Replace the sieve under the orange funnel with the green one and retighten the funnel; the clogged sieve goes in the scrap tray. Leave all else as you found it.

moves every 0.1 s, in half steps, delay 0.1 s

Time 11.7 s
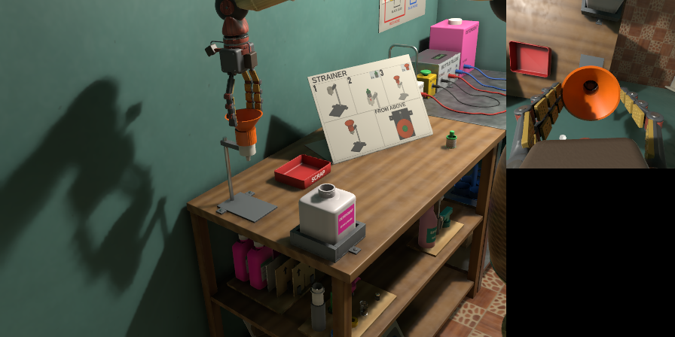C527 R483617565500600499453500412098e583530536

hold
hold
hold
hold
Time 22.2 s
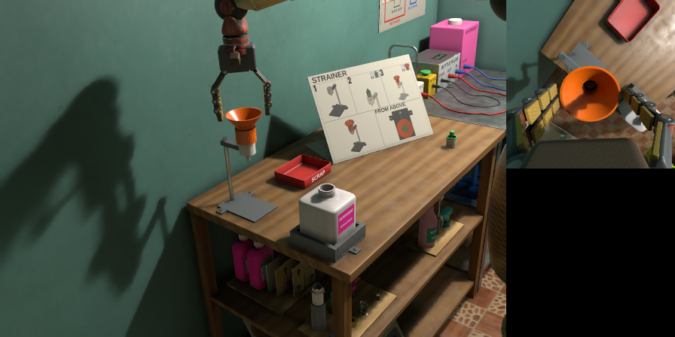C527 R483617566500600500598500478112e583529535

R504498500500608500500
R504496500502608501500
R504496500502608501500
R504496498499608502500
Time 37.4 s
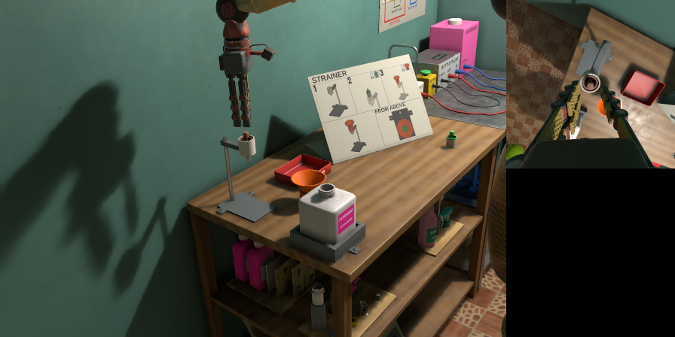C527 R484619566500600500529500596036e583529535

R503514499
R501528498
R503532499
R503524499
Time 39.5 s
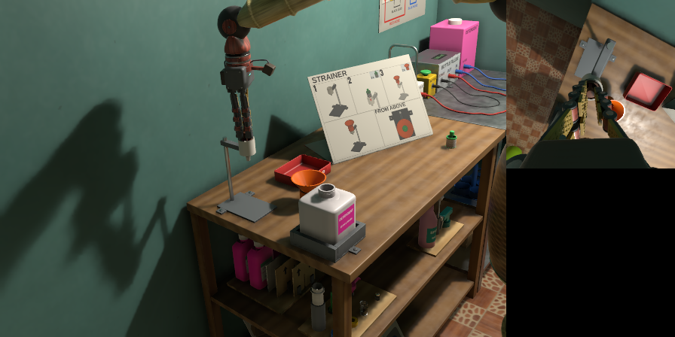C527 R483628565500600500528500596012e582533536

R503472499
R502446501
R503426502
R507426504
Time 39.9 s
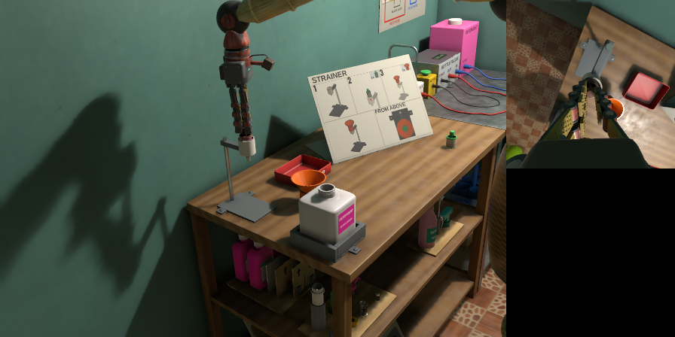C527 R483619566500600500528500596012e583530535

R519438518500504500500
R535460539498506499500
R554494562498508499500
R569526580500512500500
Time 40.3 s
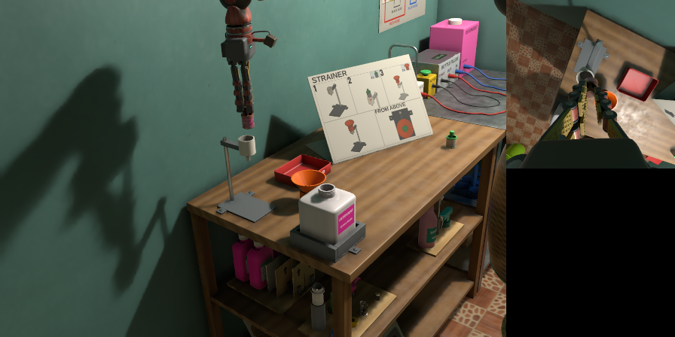C527 R488610571500600500531500595012e588524539

R573548582500514500500
R570556578500512500500
R568564574501512498500
R566568573503512499500
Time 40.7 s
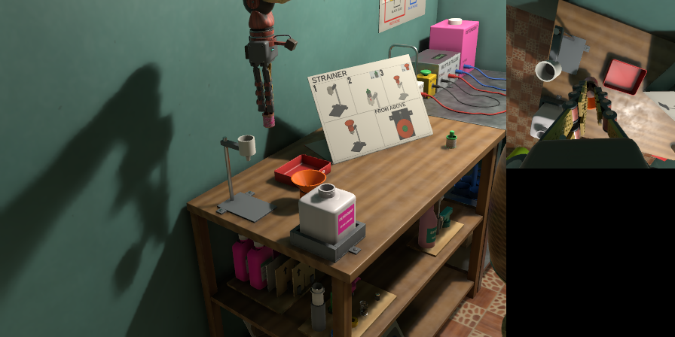C527 R503622589500600499540501592012e595522547

R564574570502514501500
R559580565500514500500
R553588556500512500500
R543594549502512501500
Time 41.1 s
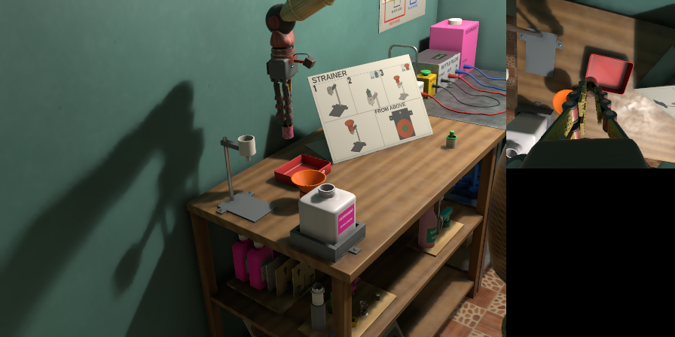C527 R517643605500600499550501586012e597527556

R534592534503510499500
R521582519503508499500
R510560506
R506538501
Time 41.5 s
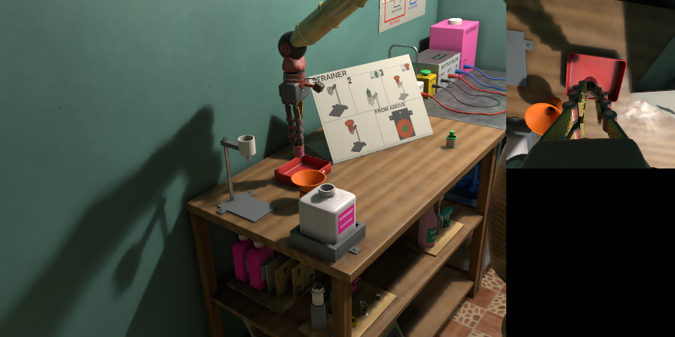C527 R522660610501600500555500583012e595535561

R504516500
hold
hold
hold
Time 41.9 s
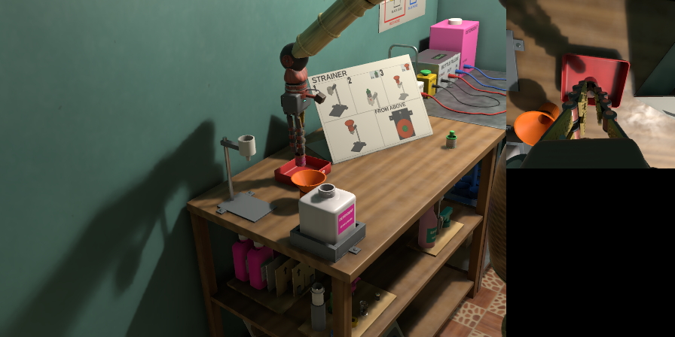C527 R522664611500600500555500583012e595537561

R503518499499502502500
R503538499
R503540499
R502528501
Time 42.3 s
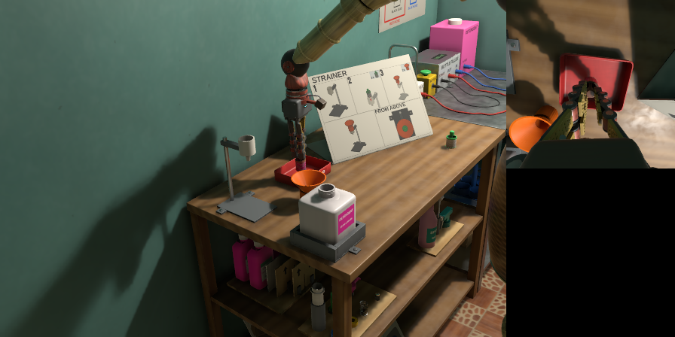C527 R522671611500600500556500583012e593541563

R503520499
R505514499
R503506499
R503502499
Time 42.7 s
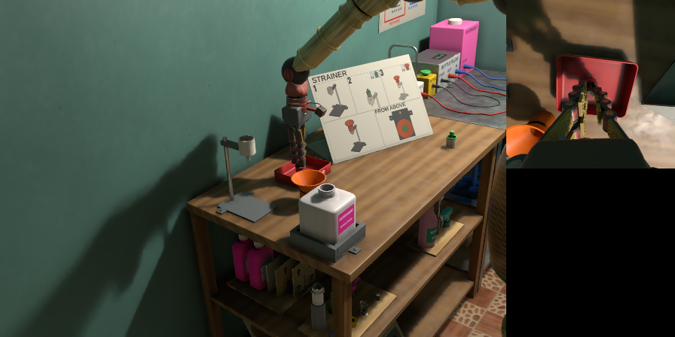C527 R522674611500600500556500583012e593543563

hold
hold
R503502499500500500524
hold
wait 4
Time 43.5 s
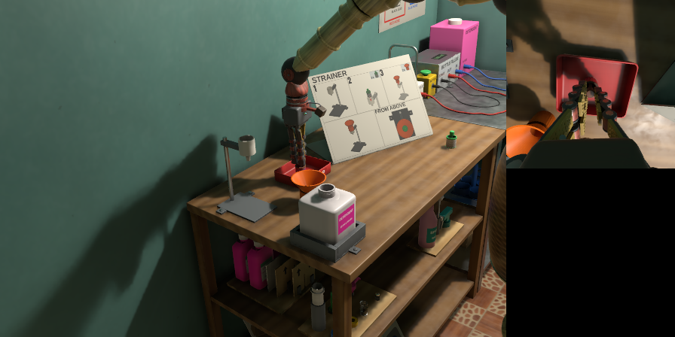C527 R522674611500600500556500583013e592543563

hold
hold
hold
hold
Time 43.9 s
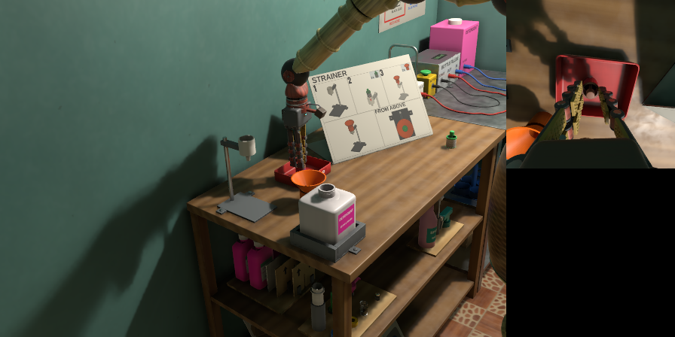C527 R522675611500600500556500583036e593543563

R504482500
R503458502
R518438506500502500500
R548432512500506500500
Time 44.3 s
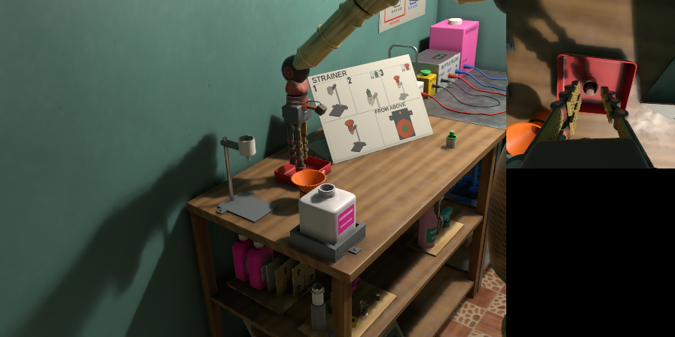C527 R523667611500600500557500582036e595538562

R579444519500512500500
R600458526498518499500
R612474531498522499500
R614482532498522499500
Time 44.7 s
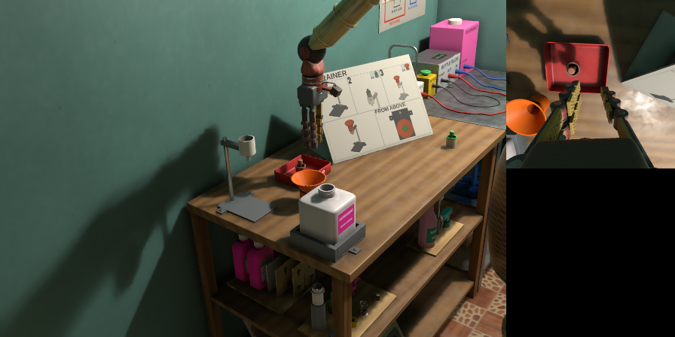C527 R540659615499600500565500576036e608524563

R616488528499522497500
R614488527501522498500
R615492530501520498500
R615494530499520497500
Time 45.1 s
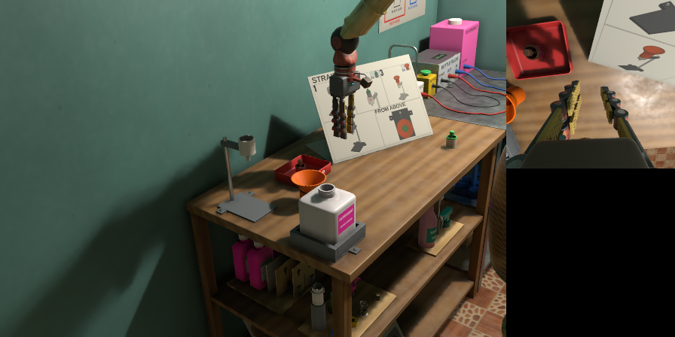C527 R568657622499600500578501563036e621516565

R615498530499522497500
R615498530501522498500
R616500528501522498500
R615500530500520500500
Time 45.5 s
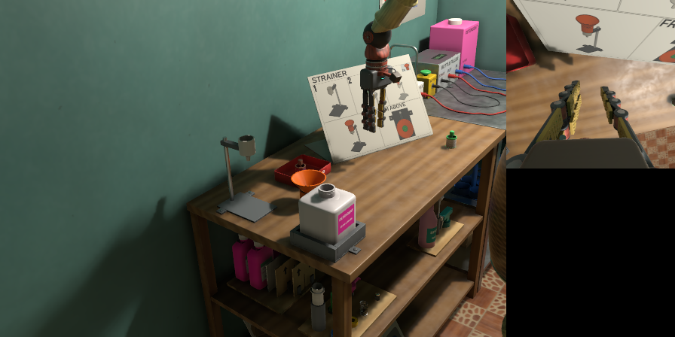C527 R590657628499600500586501551036e634512568

R615502530499520497500
R613502529499522497500
R613502529501522498500
R613504529501522498500
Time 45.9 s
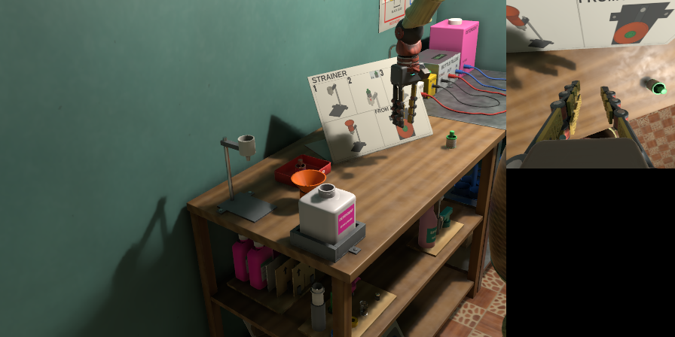C527 R618658635499600499594501535036e646510572

R612506526501520498500
R611510528501520498500
R603512526501518498500
R589516522499514497500
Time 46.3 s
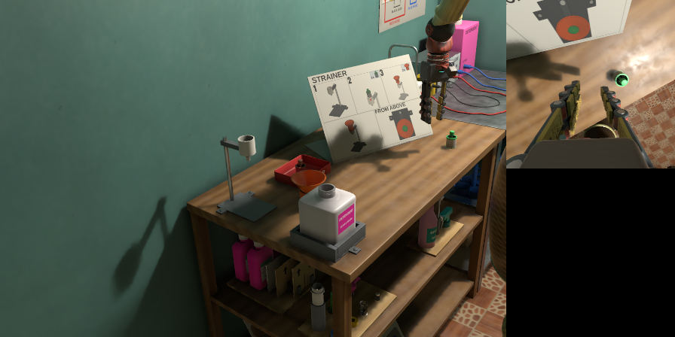C527 R640660641499600500598502521036e658511577

R564520514500508496500
R535524507502504497500
R512518503
hold
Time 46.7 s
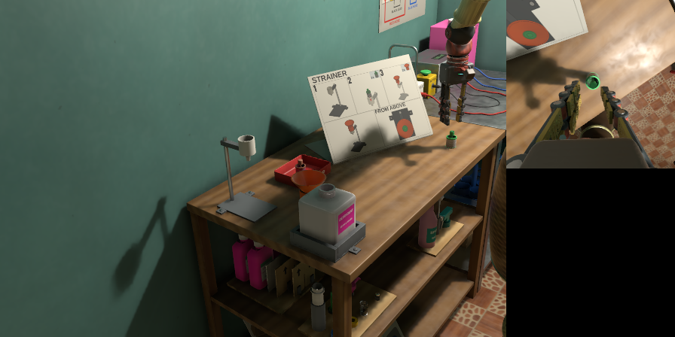C527 R652666644499600499599501516036e662515580

hold
hold
hold
hold
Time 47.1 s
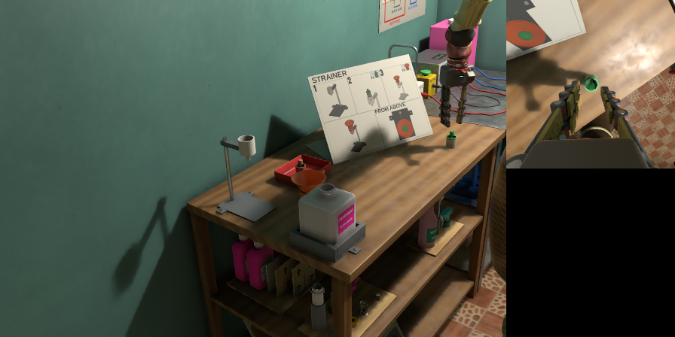C527 R652666644500600500599500516036e662515580

hold
R498496496
hold
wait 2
R503514495
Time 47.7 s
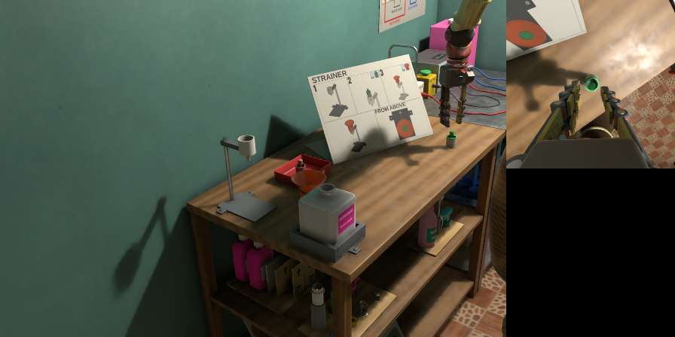C527 R651666644500600500599500516036e662515580

R506528494
R505532496
R501524498
R500520496
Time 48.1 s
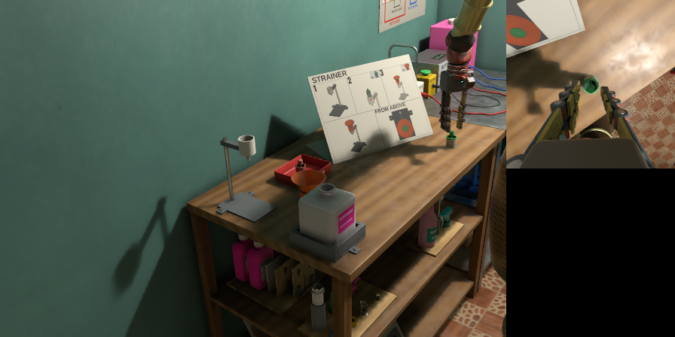C527 R652673644500600500599500516036e662519584

R500514496
R501506498
R501500498
hold
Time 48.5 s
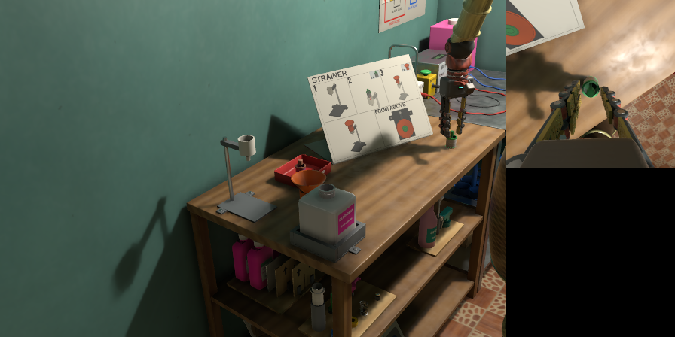C527 R652675644500600500599500516036e662520585

R500498496500500500464
hold
R499496497
hold
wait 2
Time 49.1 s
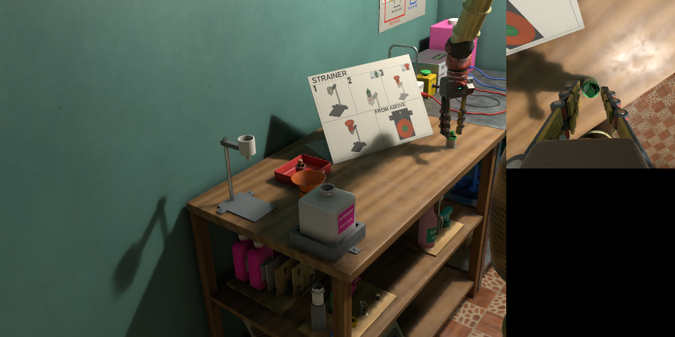C527 R652675643500600500599500516033e662520585

hold
hold
hold
hold
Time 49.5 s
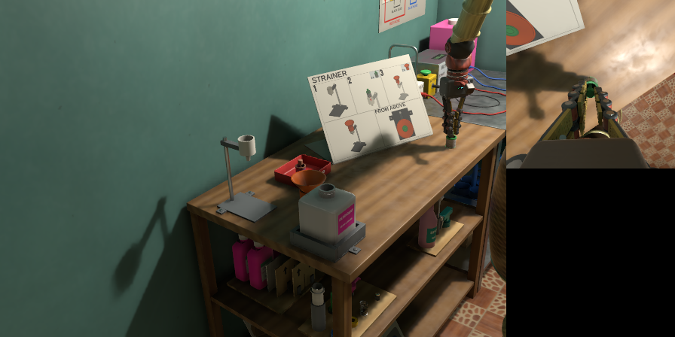C527 R652675643500600500599500516013e662520585

hold
hold
hold
hold
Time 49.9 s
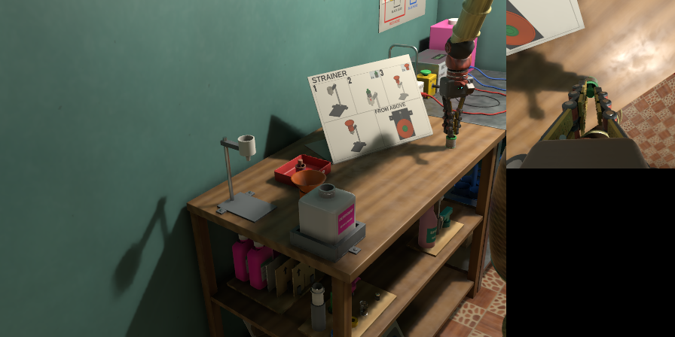C527 R652675643500600500599500516012e662520585

R496474495
R484452491
R456440476500494500500
R425442461500490500500
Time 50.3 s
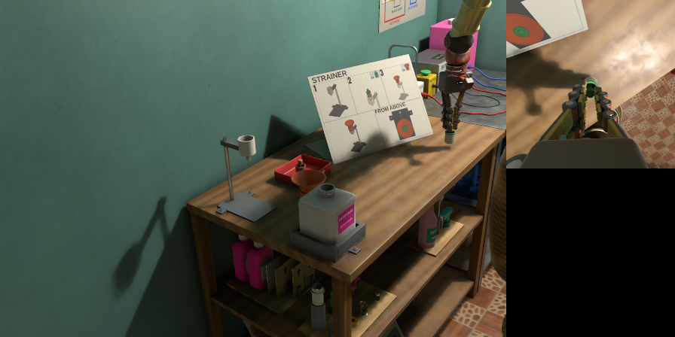C527 R648668641500600500598500518012e660515579

R406444454500486500500
R401446451499480502500
R399450450499478502500
R399452450497478501500
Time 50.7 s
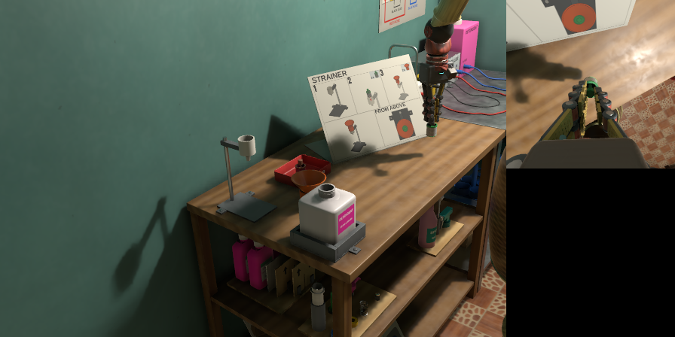C527 R623655630501600501595499533012e650507568

R399452450497478501500
R398452449499478502500
R398454449499478502500
R397454451499478502500
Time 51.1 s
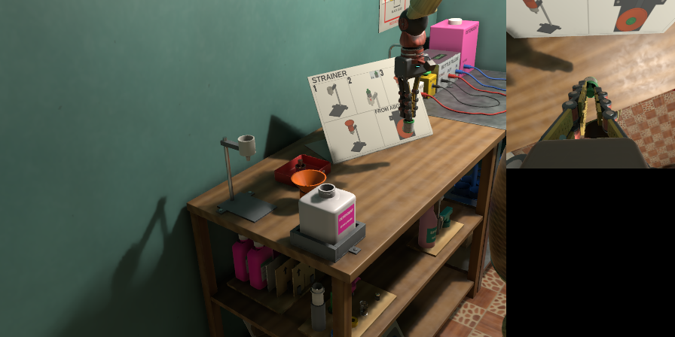C527 R604647621501600501589499546012e642502559

R397456451498478503500
R397456451498478503500
R397456451499478502500
R398456449497480501500
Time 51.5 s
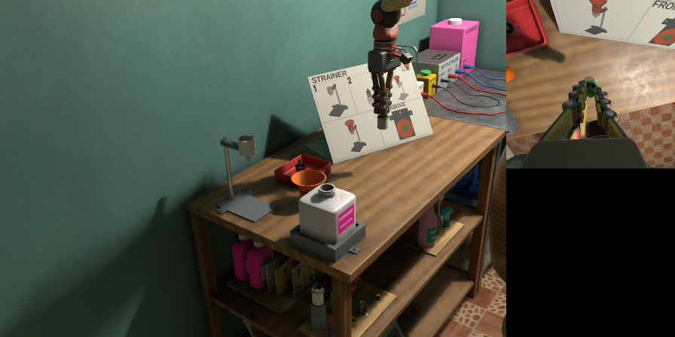C527 R581637610500600501580499560012e634500551

R397458451497480501500
R397456451499478502500
R397458451499478502500
R397458451499478502500
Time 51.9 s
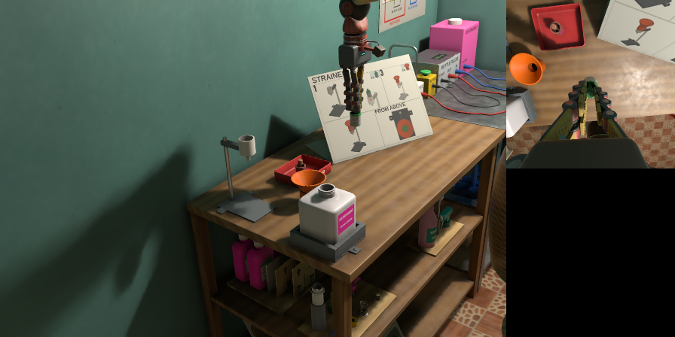C527 R555627598501600500568499573012e626500546

R397460451499478502500
R397460451499478502500
R398460452499480502500
R398462452498480503500
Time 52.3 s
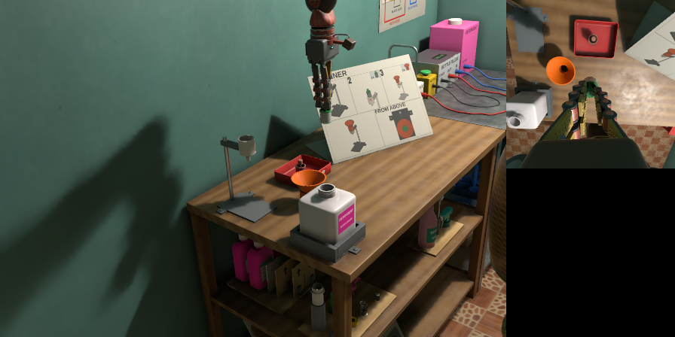C527 R534620589501600500557499582012e615504542

R397462451498478503500
R398464449499478502500
R398468449501478503500
R398472449501480503500
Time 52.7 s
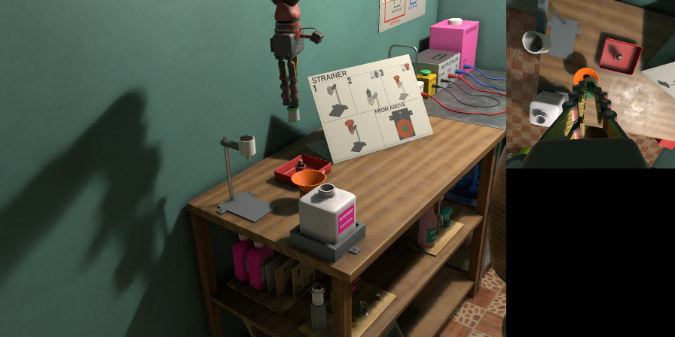C527 R508612577501600500541500591012e603510539

R397476451499480502500
R398482452499480502500
R411500457499486502500
R432516465501492503500
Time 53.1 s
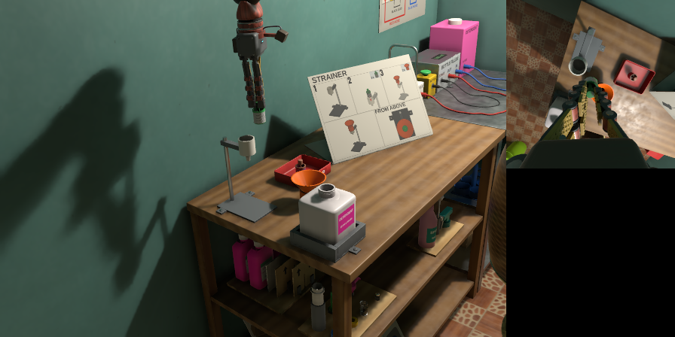C527 R488610568501600500530500595012e587524536

R464526482
R491526495
R506514501
hold
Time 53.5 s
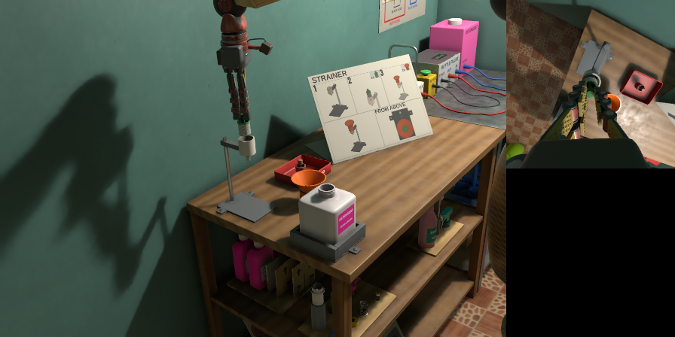C527 R483616565500600500529500596012e584529535

hold
R503500499
hold
hold
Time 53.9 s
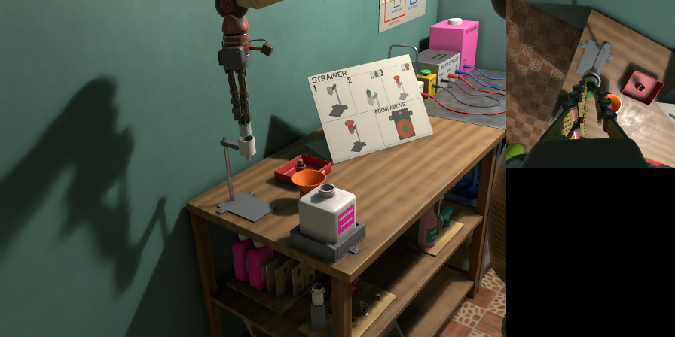C527 R483616565500600500529500596012e583529535

R506496501
R508496502
R508496502
hold
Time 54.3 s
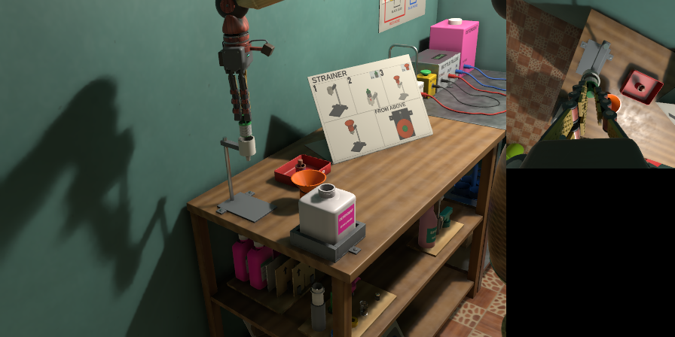C527 R484616566500600500529500596012e584529535

hold
R503502499
R503508499
R504512500
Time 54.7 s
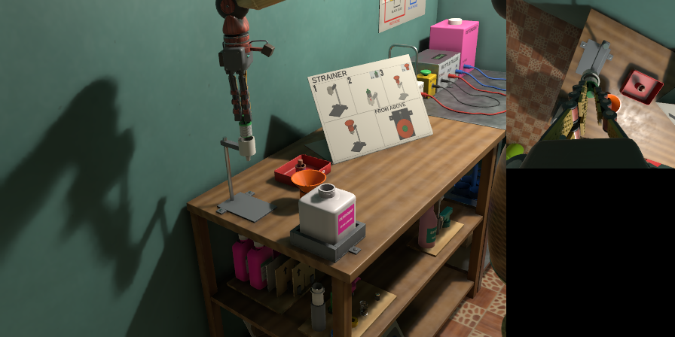C527 R484618566500600500529500596012e583529535

R504514500
R505520499
R505528499
R504530500
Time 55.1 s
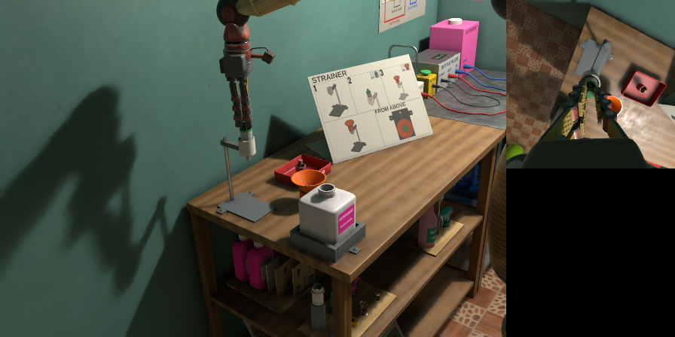C527 R484623566500600500529500596012e583531536

R504530500
R503522499
R503514499
hold
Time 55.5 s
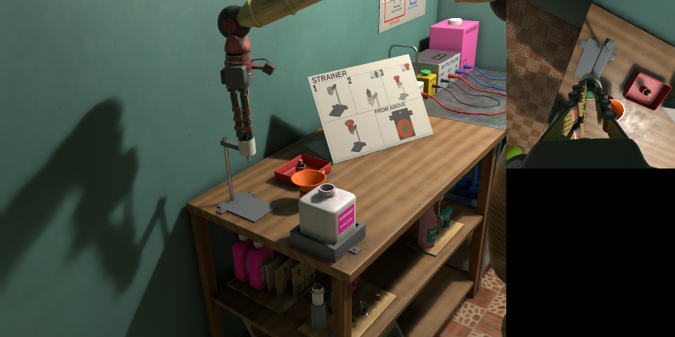C527 R483628566500600500529500596012e582533536

hold
R505500499500500500517
hold
hold
hold
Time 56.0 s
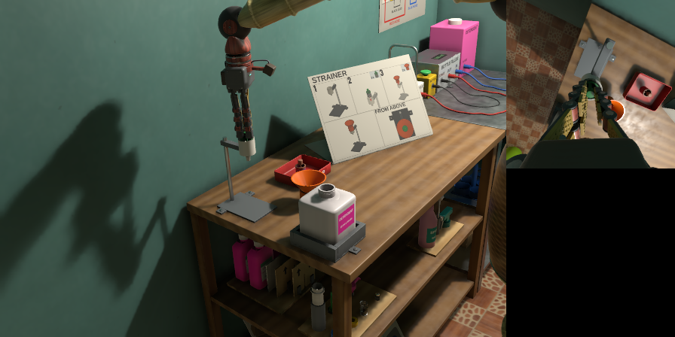C527 R484628566500600500529500596013e582533536

hold
hold
hold
hold
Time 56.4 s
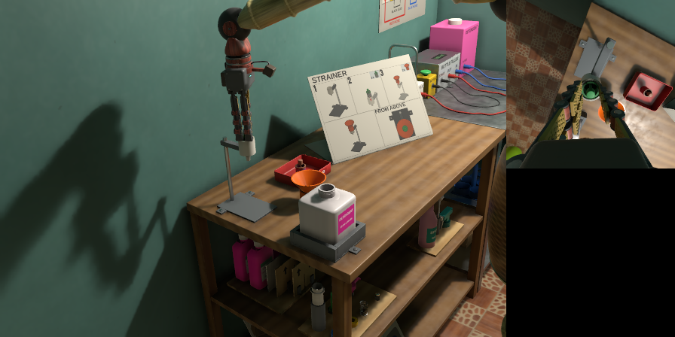C527 R484629565500600500529500596029e582533536

R504492500499500502540
R503474502500500500540
R508456502500498500540
R530458504500486500540
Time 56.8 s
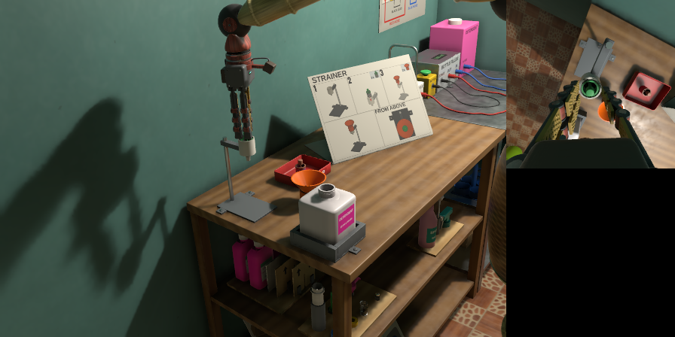C527 R484623566500600500527500596052e583531536

R558474508500470500540
R585496513500450500540
R601516517500436500540
R605534518498430499540
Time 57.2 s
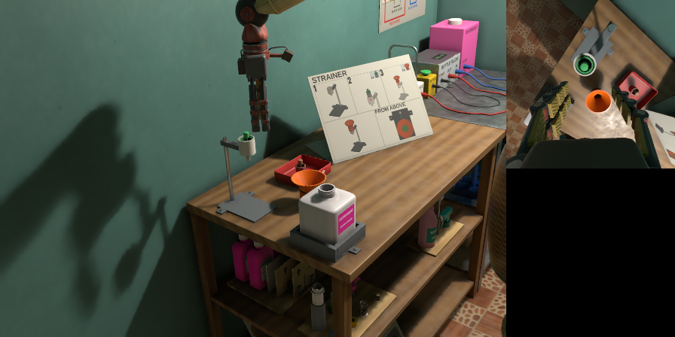C527 R500624568499600500493500600083e594518536

R598544515498428499534
R585562513499428497500
R573578510501430498500
R555592509500430500500
